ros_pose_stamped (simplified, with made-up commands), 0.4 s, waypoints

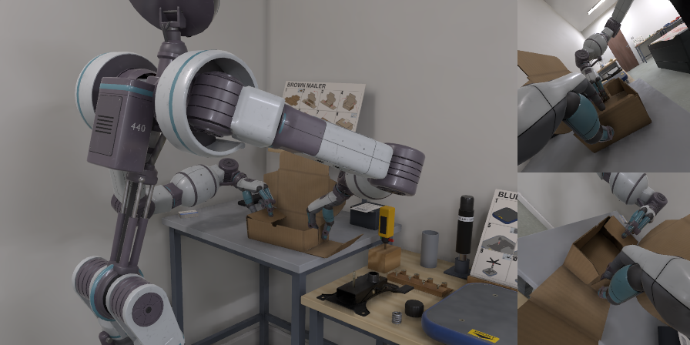R 690 8 37, 14 3 -99, -20 98 0, 0, tips 22 50 153, 29 68 154, 7 67 154. L 640 240 72, 4 -50 -86, -8 86 -51, 26, tips 21 -23 153, 23 -85 154, 9 -54 93. Base. Camera -732 -1121 637, 69 70 -21, 71 -70 0
right_pose: {position: {x: 0.6901, y: 0.0082, z: 0.0374}, orientation: {x: -0.100, y: 0.993, z: 0.007, w: 0.070}}
right_gripper: {position: 0.0000}
right_thumb: {thumb_x: 0.0216, thumb_y: 0.0503, thumb_z: 0.1526}
right_index: {index_x: 0.0292, index_y: 0.0678, index_z: 0.1539}
right_middle: {middle_x: 0.0066, middle_y: 0.0673, middle_z: 0.1537}
left_pose: {position: {x: 0.6404, y: 0.2395, z: 0.0720}, orientation: {x: -0.042, y: 0.964, z: -0.262, w: 0.010}}
left_gripper: {position: 0.0260}
left_thumb: {thumb_x: 0.0215, thumb_y: -0.0232, thumb_z: 0.1531}
left_index: {index_x: 0.0226, index_y: -0.0853, index_z: 0.1540}
left_middle: {middle_x: 0.0087, middle_y: -0.0540, middle_z: 0.0929}
base: {forward: 0.0000, left: 0.0000, turn_left: 0.000}

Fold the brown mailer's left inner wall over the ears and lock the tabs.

right_pose: {position: {x: 0.6911, y: 0.0073, z: 0.0336}, orientation: {x: -0.100, y: 0.993, z: 0.006, w: 0.068}}
right_gripper: {position: 0.0003}
right_thumb: {thumb_x: 0.0239, thumb_y: 0.0732, thumb_z: 0.1434}
right_index: {index_x: 0.0290, index_y: 0.0527, index_z: 0.1476}
right_middle: {middle_x: 0.0068, middle_y: 0.0598, middle_z: 0.1506}
left_pose: {position: {x: 0.6413, y: 0.2391, z: 0.0740}, orientation: {x: -0.041, y: 0.965, z: -0.260, w: 0.010}}
left_gripper: {position: 0.0265}
left_thumb: {thumb_x: 0.0216, thumb_y: -0.0240, thumb_z: 0.1530}
left_index: {index_x: 0.0226, index_y: -0.0885, index_z: 0.1535}
left_middle: {middle_x: 0.0087, middle_y: -0.0541, middle_z: 0.0931}
base: {forward: 0.0002, left: -0.0001, turn_left: 0.000}
